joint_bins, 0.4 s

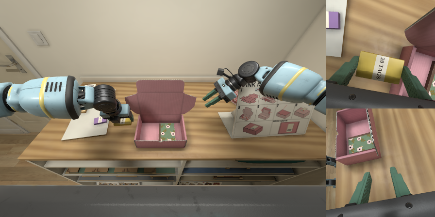R joints 99 47 -96 76 128 -66 -72, 547 -219 172, -1 64 -77, 100 1 0, 38. L joints 107 44 -111 113 69 -69 79, 477 203 114, 31 3 -95, 7 -100 0, 83. Torso joints 502. Base. Head 0 46. Camera 115 0 568, 70 0 -72, 0 -100 0

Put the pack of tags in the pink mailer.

128 128 128 128 128 128 128 87 123 78 136 117 129 117 157 180 128 128 128 128 128 128
